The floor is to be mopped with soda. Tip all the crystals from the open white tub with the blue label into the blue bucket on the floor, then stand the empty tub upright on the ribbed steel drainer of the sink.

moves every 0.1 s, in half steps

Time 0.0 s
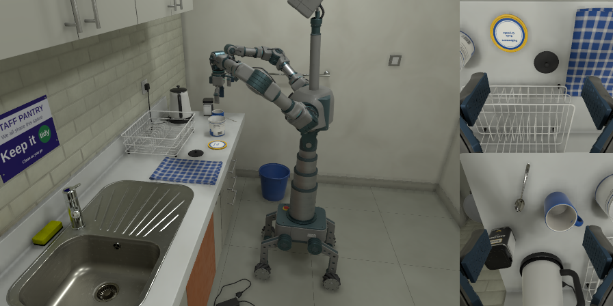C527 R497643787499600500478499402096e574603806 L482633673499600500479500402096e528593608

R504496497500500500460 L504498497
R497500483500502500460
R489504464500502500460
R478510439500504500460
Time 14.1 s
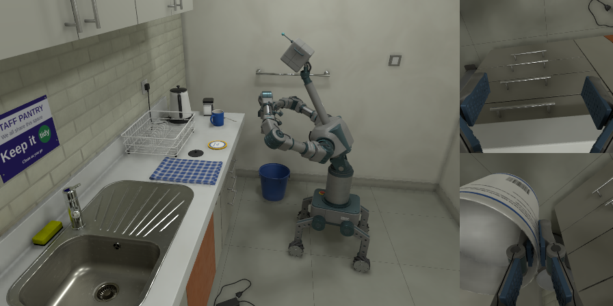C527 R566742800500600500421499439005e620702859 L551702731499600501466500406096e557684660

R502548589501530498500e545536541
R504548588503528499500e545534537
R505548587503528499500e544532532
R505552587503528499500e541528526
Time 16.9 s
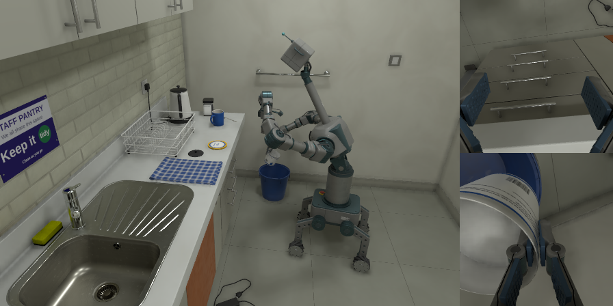C527 R577828898468594513413466535005e664737877 L551702732499600500466500406096e557684660

R502492496498500499500
R501488498499500502500
R496482498502500510500
R493478501507500517500
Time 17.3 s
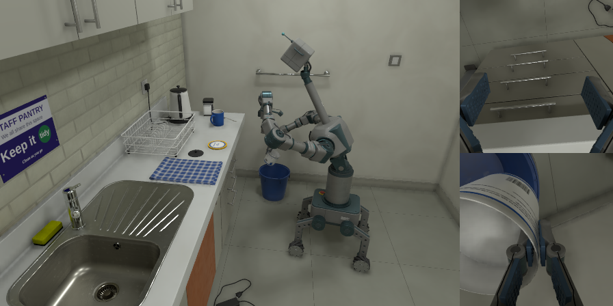C527 R576827898465593513414462535005e665737877 L551702732499600500466500406096e557684660

R493478501509500522500
R492480503511500528500
R492484503510502529500
R490484502512500530500
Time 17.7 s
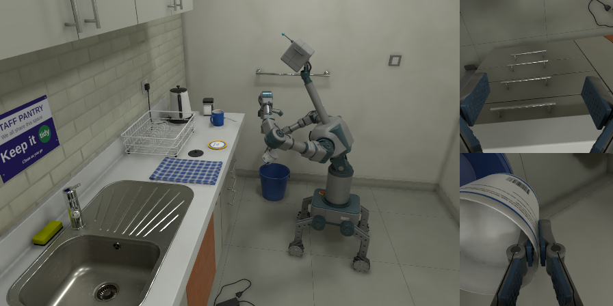C527 R574825899448583521424444532005e671737877 L551702732499600500466500406096e557684660

R491484500512500530500
R494486499511500528500
R495488497509500522500
R494490495507500519500e517544488
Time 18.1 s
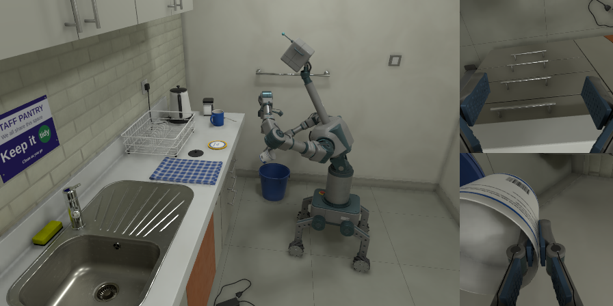C527 R572823900433569527436427526005e676741876 L551702732499600500466500406096e557684660

R494490493507498519500e527562480
R494492493507498519500e532578471
R502492501507502517500e535582464
R503492504506502516500e531580459
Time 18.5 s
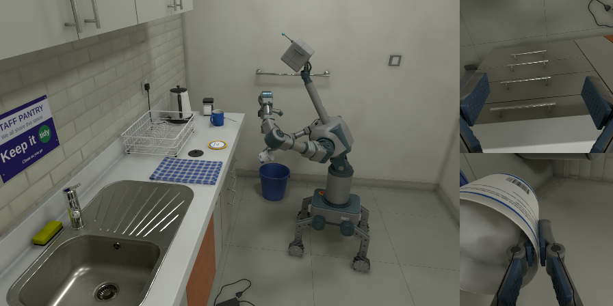C527 R570823898425560528445420522005e683755871 L551702731499600500466500406096e557684660

R502488505507502517500e526578455
R499486502509502524500e521590441
R502490501512502530500e517598426
R504488500514502531500e513592422
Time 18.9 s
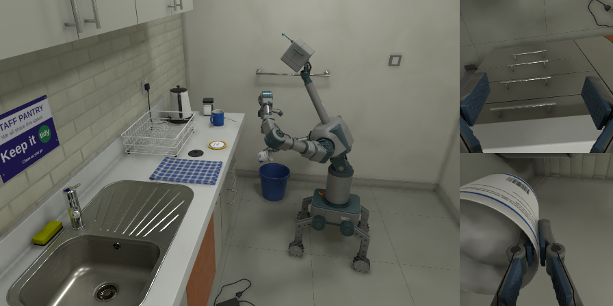C527 R571823899416544533459410517005e690772859 L551702732499600500466500406096e557684660

R507482499514502531500e506576427
R513482495513500533500
R518484491513500533500
R521488488513502533500
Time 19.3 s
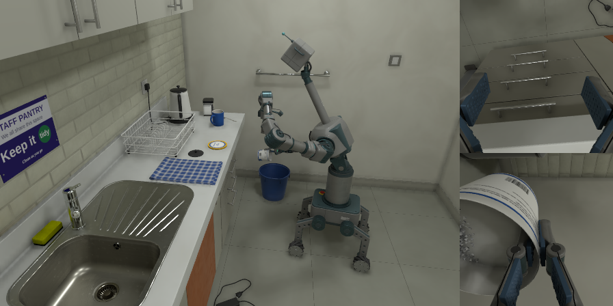C527 R574821899409521536480402508005e692785845 L551702732499600500466500406096e557684660

R521490488511502532500e496534458
R521492488511500532500e492522474
R522490491513500533500e488516483
R523486489513500533500e485512489
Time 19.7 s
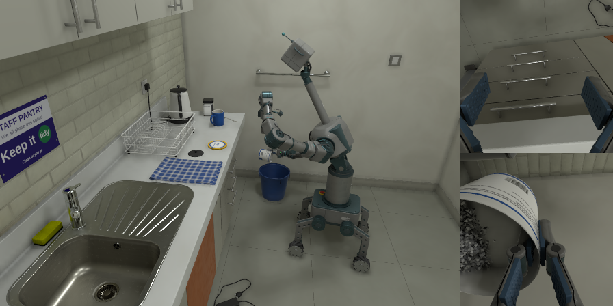C527 R579821897407497537503400500005e693790838 L551702732499600500466500406096e557684660

R523482489514500531500e483508494
R526480488514500531500e480506499
R528480489513500533500e477504502
R528482487511500532500e472506502
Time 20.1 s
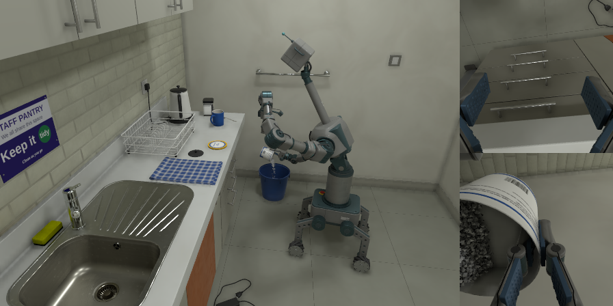C527 R584819895411473536525404490005e690791837 L551702732499600500466500406096e557684660

R527482486511500532500e467506504
R527482486513500533500e460506505
R528482487514502531500e457508506
R526478488512500530500e455506505
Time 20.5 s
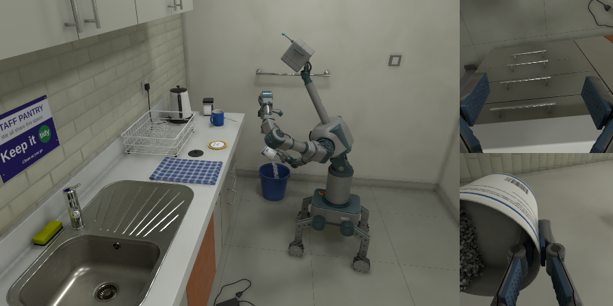C527 R590817893418453533544412483005e685792838 L551702731499600500466500406096e557684660

R524474487510500529500e455504505
R519476489509500524500e461504503
R515484492507500517500e468506502
R509490495505500509500e477506502
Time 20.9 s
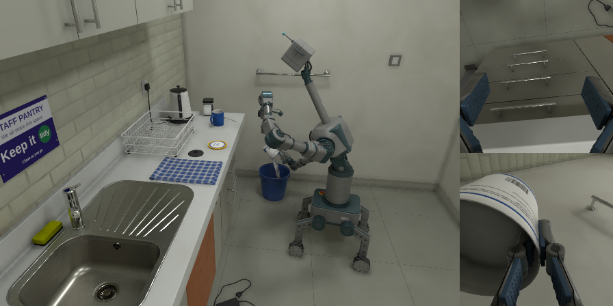C527 R595813890430435529561424476004e679792839 L551702731499600500466500406096e557684660

Re486502502
hold
hold
hold
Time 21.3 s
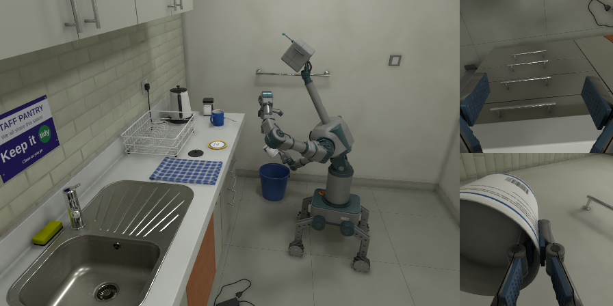C527 R595813890431434529562425475004e678792839 L551702731499600500466500406096e557684660

R501496498499500502500
hold
hold
hold
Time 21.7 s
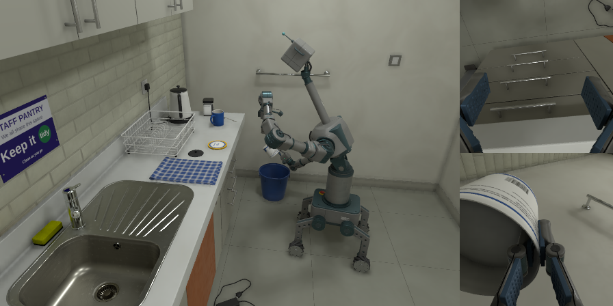C527 R595813890431433529562426476004e678793839 L551702731499600500466500406096e557684660

hold
hold
hold
hold
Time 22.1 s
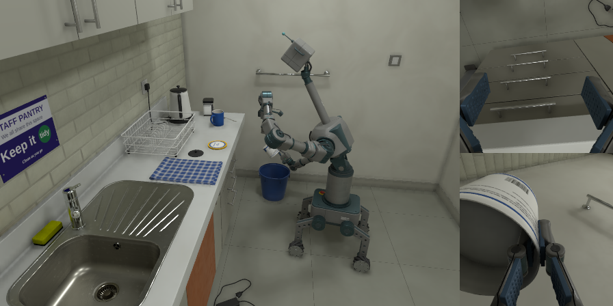C527 R595813890431433529562426476004e678793839 L551702731499600500466500406096e557684660

hold
hold
R490488502496500489500
R479480508491498476500
R468474511487498463500
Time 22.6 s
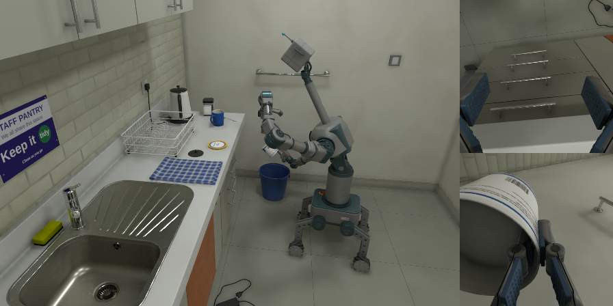C527 R593811891426440531556420478004e683791841 L551702732499600500466500406096e557684660

R460472514483500452500
R455472516480500448500
R453472515478498448500
R452466517479498446500
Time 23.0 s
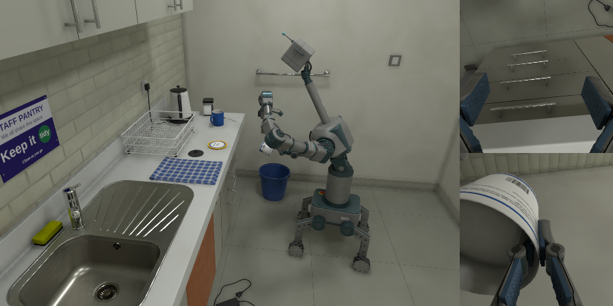C527 R583806896411475537523403491004e697782847 L551702731499600500466500406096e557684660

R453460515480498448500
R457452511482498454500
R463450507486498460500e449574431
R470450508487498463500
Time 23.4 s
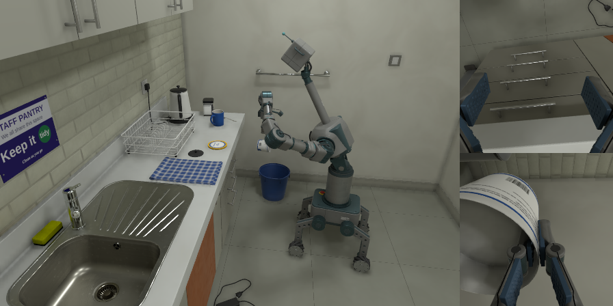C527 R573797899408515536486401506004e695788840 L551702731499600500466500406096e557684660

R466442515483500456500
R463430513479500450500
R471422501481494447500
R484422483483486448500
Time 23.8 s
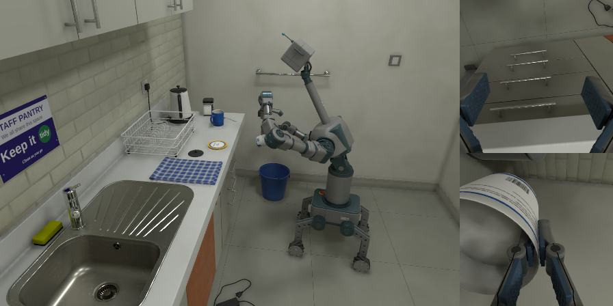C527 R566784901417547531456412517004e678786848 L551702731499600500466500406096e557684660

R500424458484476450500
R513430435487468454500e460422570
R524438416492460456500e464434552
R532444405495456460500e468440540
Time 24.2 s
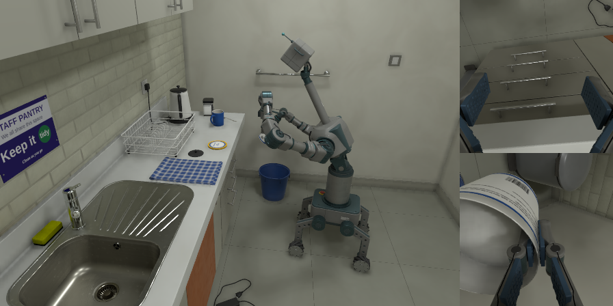C527 R568768886437577508423436508004e670769863 L551702732499600500466500406096e557685660

R542448398497454461500e469446532
R548452394500454462500e476440533
R552456392502454463500e493420539
R558460392504454464500e501406540
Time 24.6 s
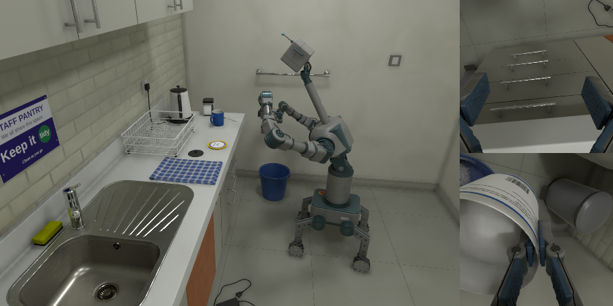C527 R578759864460591494411459480004e667755871 L551702732499600500466500406096e557684660

R565464396506454465500e498408532
R566470399507456466500e487424523
R565474405511460468500e470440512
R565480416514462467500e457454506
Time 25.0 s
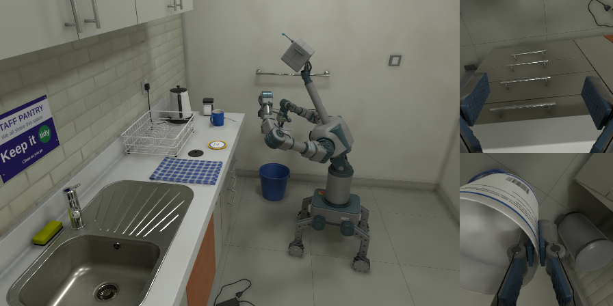C527 R590753846482598493413481454004e665737877 L551702731499600500466500406096e557684660

R548488441512472470500e455468501
R530496465509484476500e461482499
R515500483
R506500492502498496500
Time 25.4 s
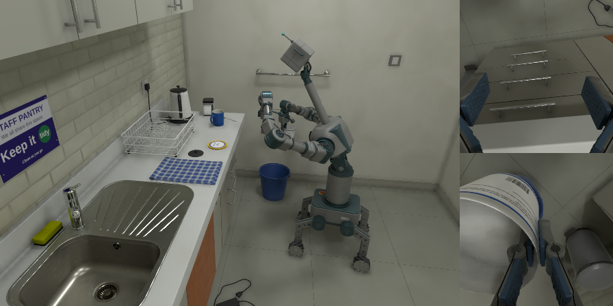C527 R598752838499600500418499442004e659732877 L551702731499600500466500406096e557685660

hold
hold
hold
hold
R500496496
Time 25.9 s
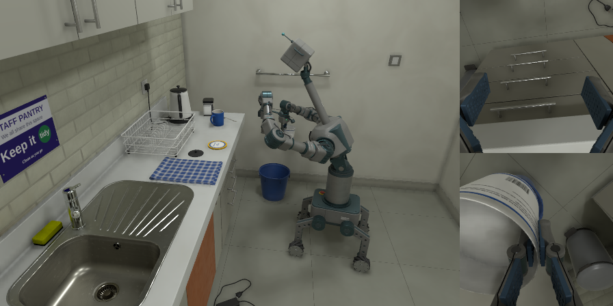C527 R598752838499600500418499442004e659732877 L551702731499600500466500406096e557684660

hold
R500496496
hold
hold
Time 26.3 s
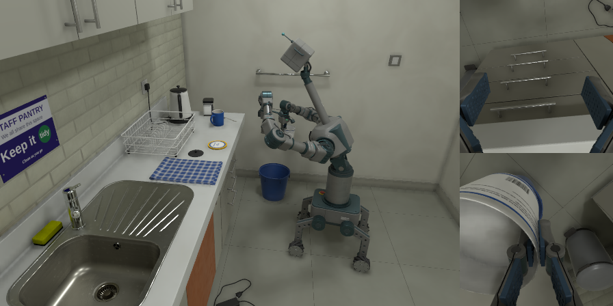C527 R597752837499600500418499442004e658732877 L551702731499600500466500406096e557684660

hold
R501494498 L502494496
R501488498e495494497 L504488497e498498504
R501480498e497486496 L504480497e502490505
R504472497e498478495 L505474498e505480503
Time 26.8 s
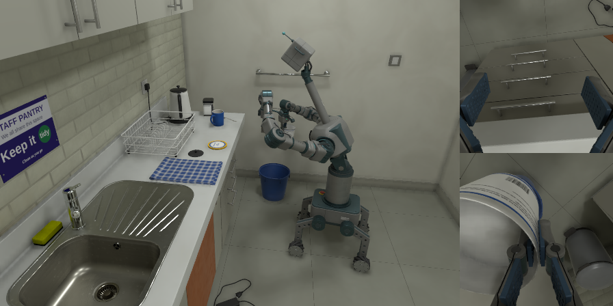C527 R597750837499600500418499442004e658730877 L551700731499600501466500406096e557683660

R504468497e499474493 L504470497e507474503
R501460498e500468491 L504462497e508468502
R501454498502498501500e500460491 L504456497501500503500e510462502
R502450496e502456492 L504450497e512458503
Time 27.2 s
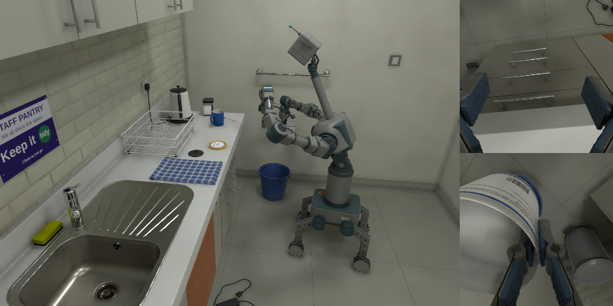C527 R597742837498600500419499442004e659723875 L551692731499600501466500406096e560675660

R502446496e500456491 L502446496e513456506
R501438498e498454490 L502440496e512454508
R501442498e498454490 L502446496e512456508
R501452498e500460491 L502452496e511458505
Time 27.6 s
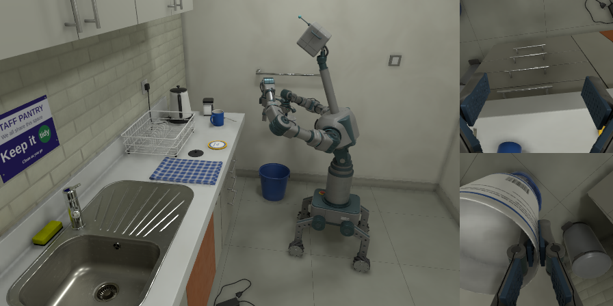C527 R598730837498600500419499441004e660712873 L552680731498600501466500406096e563664661

R501456498e502462492 L501458498e511462505
R501458498e502462492 L501460498e508464506
R501456498e502462492 L501458498e509462504
R502454496e502460492 L504456497e509460504
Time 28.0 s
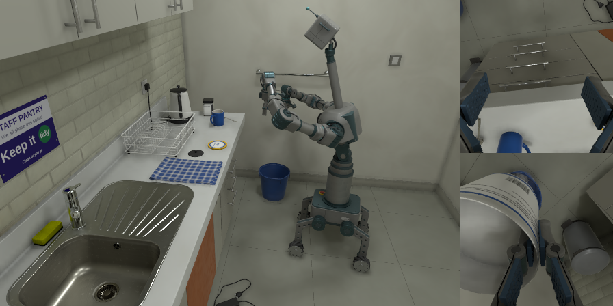C527 R598722837498600500419499441004e661703872 L552671731498600501466500406096e566655661

R502452496e502458492 L504454497e510460507
R501456498e502460492 L501456498e508462506
R501454498e503458493 L499456497e508460506
R501452498e502454492 L501452498e510456507
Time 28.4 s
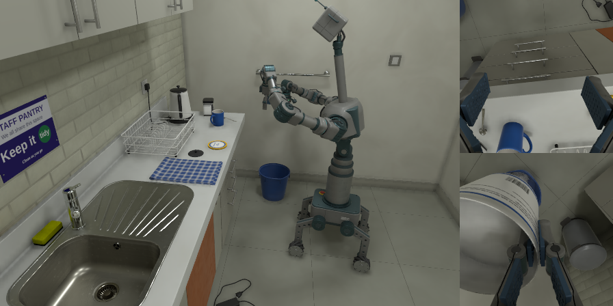C527 R598714837498600500419499441004e662693870 L552663731498600501466500406096e568646662

R502452496e502456492 L504454497e508458506
R502452496e502458492 L502454496e508458506
R501452498e502456492 L499454497e508458506
R501454498e503454495 L499456497e508458506
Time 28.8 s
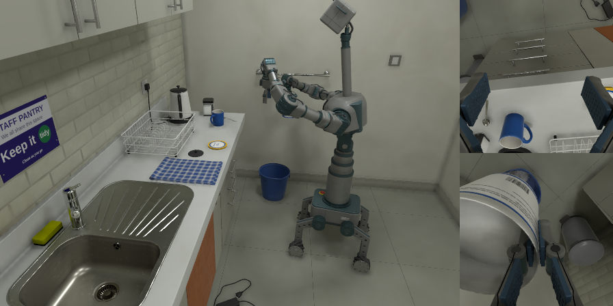C527 R598704837498600501419499441004e663683869 L552653731498600501466500406096e570636662

R501458498e501458494 L501458498e506462505
R501454498e501460494 L501456498e506460507
R501450498e499456493 L502452496e506458507
R502454496e501456494 L502456496e506458505
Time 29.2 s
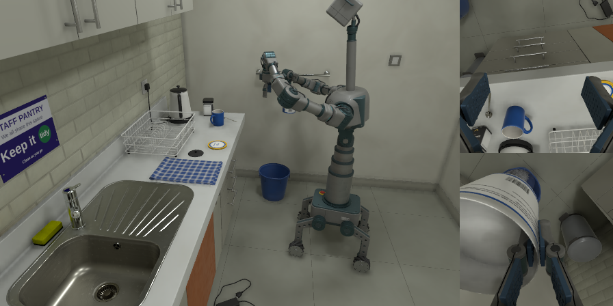C527 R597695837498600500419499441004e664673868 L551644731498600501466500406096e572627663

R502456496e501458494 L502456496500500500500e506460507
R501456498e498458495 L501456498e505460509
R501458498e498460495 L501458498e506462507
R502460496e498462495 L501462498e504464506
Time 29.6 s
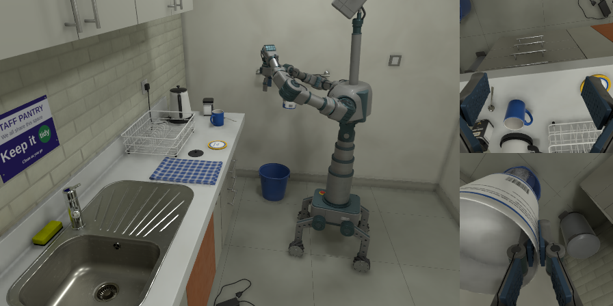C527 R597685837498600501419499442004e665664867 L551634731499600501466500406096e574618663

R502458496500500500500e498462495 L502462496e502464505
R501454498e498458495 L502456496e504460506
R501456498e498460495 L502458496501500498500e504460506
R501458498e498460495 L501460498e504462506
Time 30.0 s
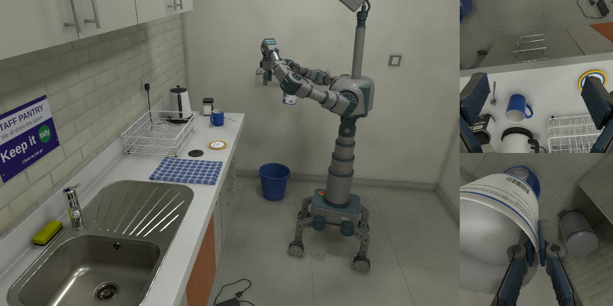C527 R597676837498600500419499441004e665655866 L551626731499600501466500406096e575609664

R501458498e497460496 L499460497e501462507
R502458496e497460496 L502458496e502462505
R502458496500500500500e495462496 L502460496e502462505
R504458497e495462496 L502460496e501464507
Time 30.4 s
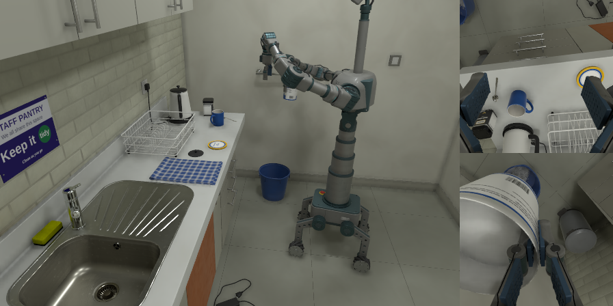C527 R597668837499600500419499442004e665646866 L551618731499600501466500406096e575601664

R501458498e495462496 L501460498e501464507
R501464498e495464496 L501464498e500466504
R502468496e497466496 L502470496e499466502
R502474496e499472497 L502476496e499472502
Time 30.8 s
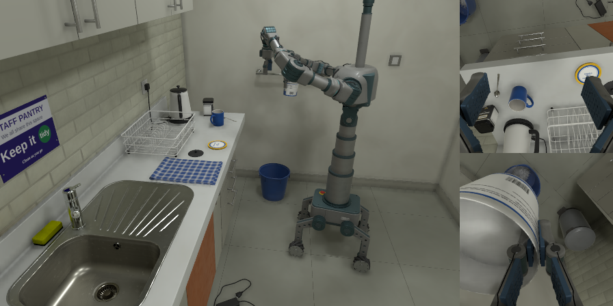C527 R597661837499600500419499442004e666638865 L551611732500600501466500406096e576593664

R502480496500500500500e497480496 L502480496500500500500e498482504
R501488498
hold
hold
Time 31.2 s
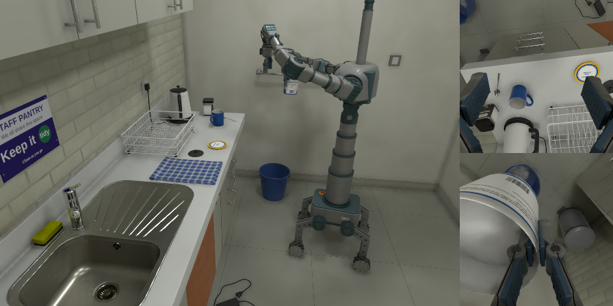C527 R597659838499600500419499442004e666636865 L551609732500600500466500406096e576590664

hold
hold
hold
B501501503
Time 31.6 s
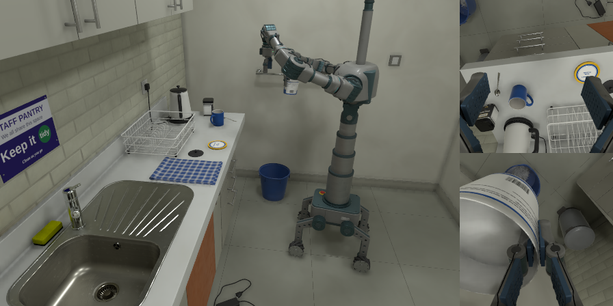C527 R597659837499600500419499442004e666636865 L551609731500600500466500406096e576590664

B504504509
B508508516
R499496493501500498500 B511512523
B514516530
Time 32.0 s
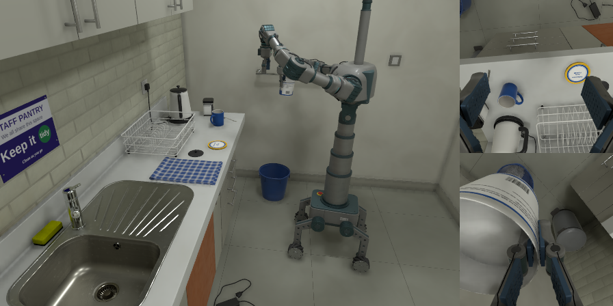C527 R589659833499600500422499438004e656636862 L547608725499600500470500405096e575590657

B517520537
B520523544
R499494493 B522526550
B524529556
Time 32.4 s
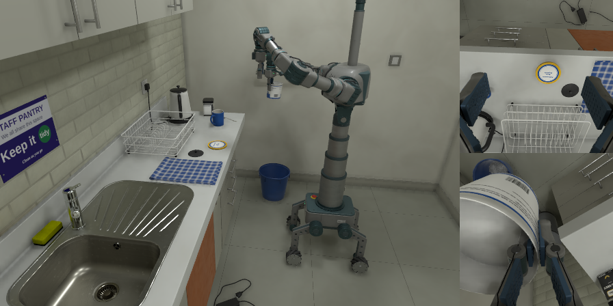C527 R565659813499600500430499428004e627636851 L538609700499600500482500402096e574591637

B526531561
B528534565
B530536569
B532539573
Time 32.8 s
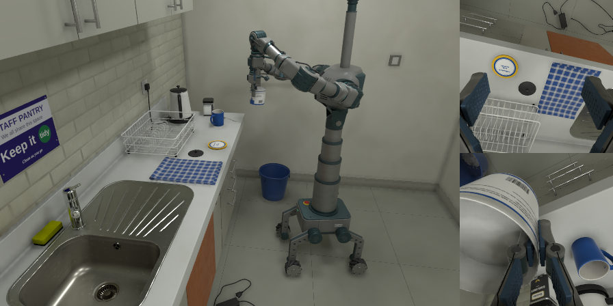C527 R535659779500600500445499416004e588636829 L530609664499600500502500400096e578591608

B534541578
B534543580
B535543582
B535544583
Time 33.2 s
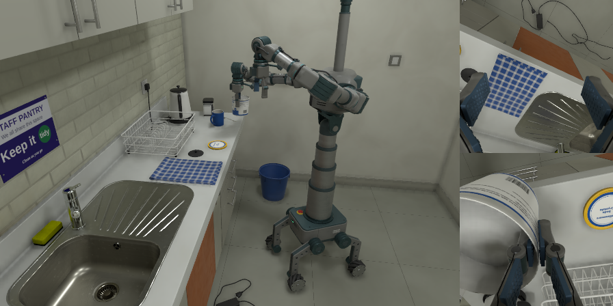C527 R504659723500600500470500405004e547636791 L530609610499600500529500404096e590591574

B536545584
B536546585
B536545585
B535544584
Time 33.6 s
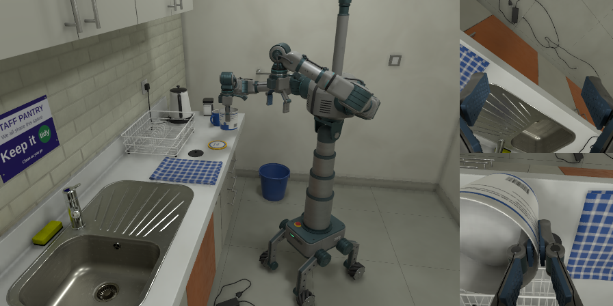C527 R491659665500600500495500400004e515636741 L544609562499600500552500415096e611591543

B535543582
B534543580
B533541577
B531539573
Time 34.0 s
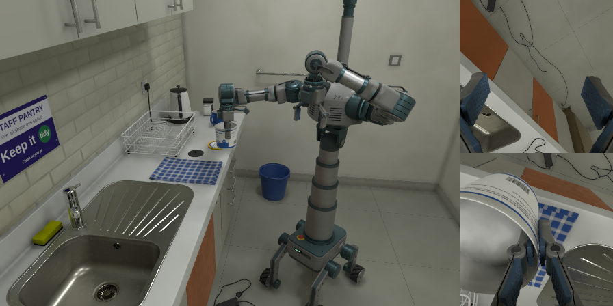C527 R492659609500600500519500402004e497636689 L568609522499600500571500429096e638590519

B530537570
B528534565
B527531561
B524529555
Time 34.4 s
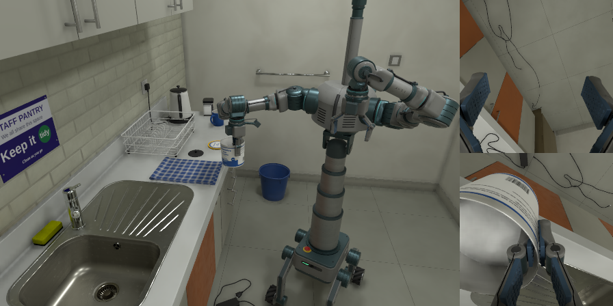C527 R503659565500600500537500407004e492636643 L594609494499600500583501444096e663590504

B521526549
B519522544
B517518537
B514515530
